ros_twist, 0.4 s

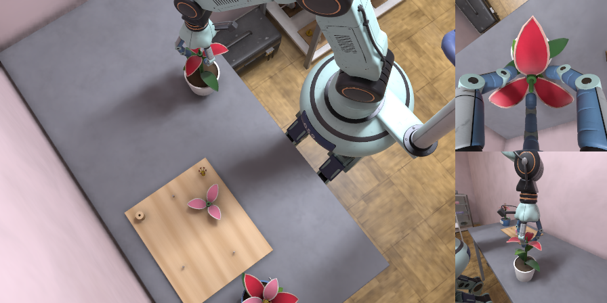R 227 -352 1004, 1 -1 -100, 88 47 0, 46, tips 0 -31 147, 27 16 147, -27 15 146. Base. Camera 550 203 2160, -17 -23 -96, -79 61 0

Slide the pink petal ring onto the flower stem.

twist: {linear: {x: 0.022, y: 0.031, z: 0.135}, angular: {x: 0.01, y: 0.02, z: 0.09}}
gripper: {position: 0.035}
thumb: {thumb_x: 0.000, thumb_y: 0.001, thumb_z: 0.000}
index: {index_x: -0.001, index_y: -0.001, index_z: 0.000}
middle: {middle_x: 0.001, middle_y: -0.002, middle_z: 0.000}
cmd_vel: {linear: {x: 0.000, y: 0.000}, angular: {z: 0.000}}
